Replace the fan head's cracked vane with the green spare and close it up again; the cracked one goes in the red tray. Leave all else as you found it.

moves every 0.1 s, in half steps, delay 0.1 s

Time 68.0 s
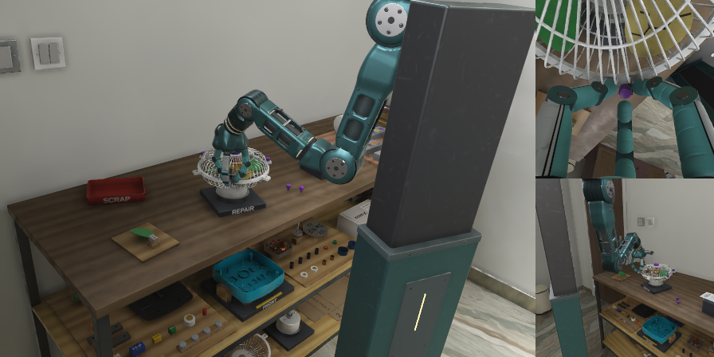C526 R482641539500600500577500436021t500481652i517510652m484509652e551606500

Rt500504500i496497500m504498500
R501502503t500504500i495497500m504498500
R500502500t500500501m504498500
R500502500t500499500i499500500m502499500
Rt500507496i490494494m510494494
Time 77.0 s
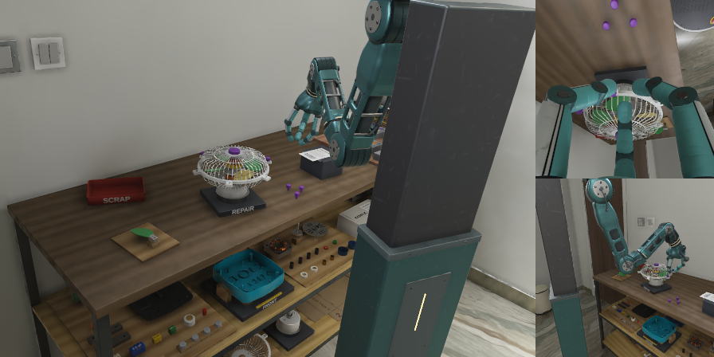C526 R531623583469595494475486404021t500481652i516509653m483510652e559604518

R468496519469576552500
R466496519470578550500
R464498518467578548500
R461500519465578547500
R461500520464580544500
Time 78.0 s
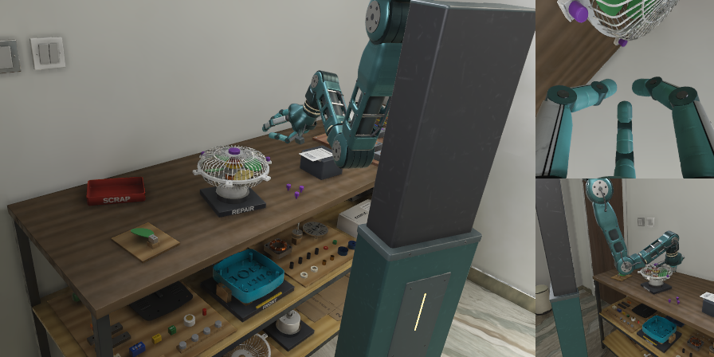C526 R509622594424550541454414521021t500481652i516509653m483510652e560604516

R450510524449578530500
R450512524444578526500
R452512525441576519500
R452512525439574514500
R454512524436574510500
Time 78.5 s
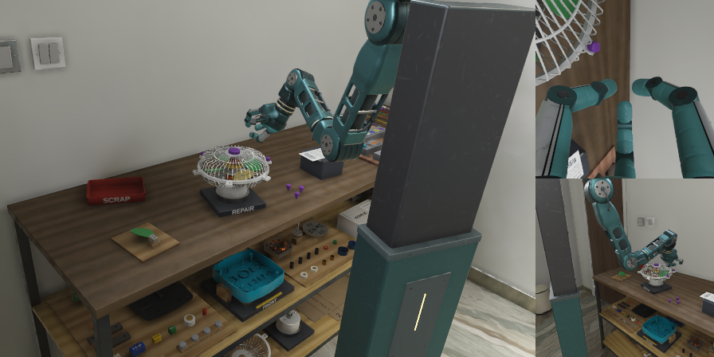C526 R496625601449561561509434574021t500481652i516509653m483510652e553601523

R457512518435572505500
R464506513432570497500
R471500508430566491500
R479496496431564490500
R488496487438560489500
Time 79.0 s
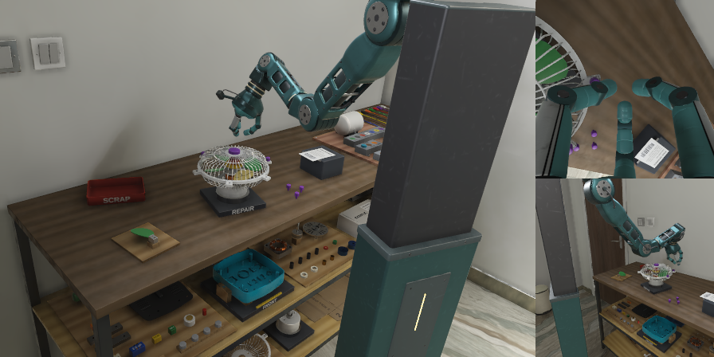C526 R486628604485592536562481576021t500481652i516509653m483510652e538587542

R497508485452548489500
R502522487468534493500
R503530490484518496500
R503528495494506499500
R501518498
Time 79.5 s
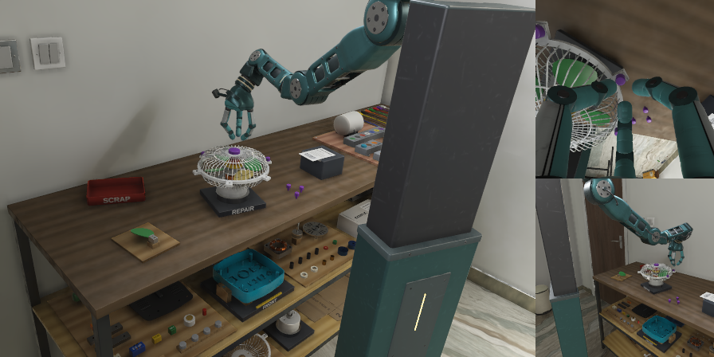C526 R485631600500600501586499551021t500481652i516509653m483510652e533575552

R499506502
R499502502
hold
hold
hold
R499512497
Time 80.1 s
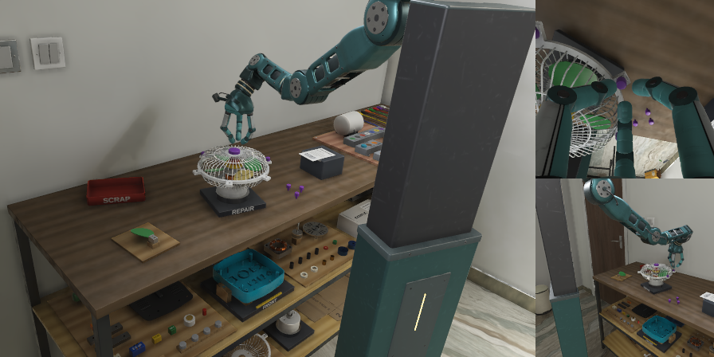C526 R485634600500600500586500550021t500481652i516509653m483510652e533575552

R499522493
R501526494
R501522498
R500516500
R500512500
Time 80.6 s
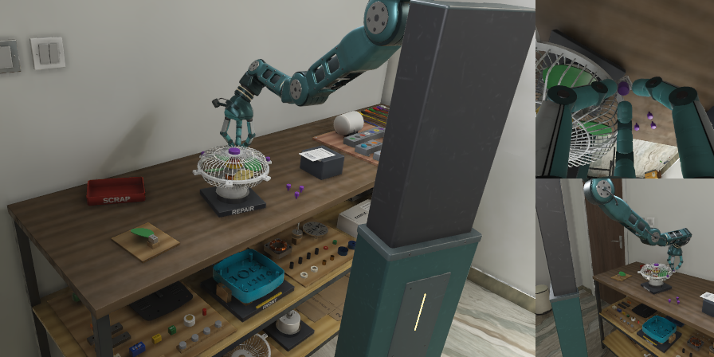C526 R485639599501600500586500550021t500481652i516509653m483510652e533575551

hold
R500504500
hold
hold
hold
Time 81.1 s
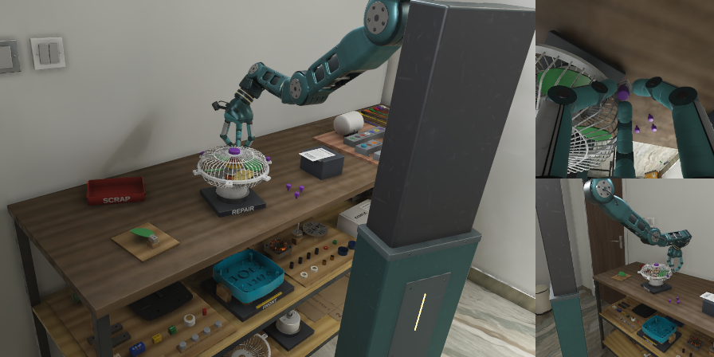C526 R485641599500600500586500550021t500481652i516509653m483510652e533575551

R501498498t500504500i496497500m504498500
R500498496
R500502496t500504500i495497500m504498500
Rt500504500i495497499m504498500
Rt500504500i499500499m504498500
Rt500499500m502499500
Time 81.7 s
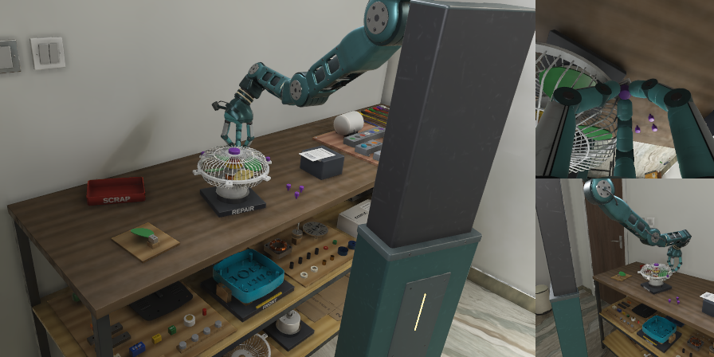C526 R485641599500600500586500550012t500485652i512507653m487507652e533576551

Rt500506496i489494494m509495494
R500502500t500513493i481489489m517490489
Rt500514493i480488488m518490488
R500500500
hold
R500496500
R500492500
R500488500t500514493i480488487m518490488
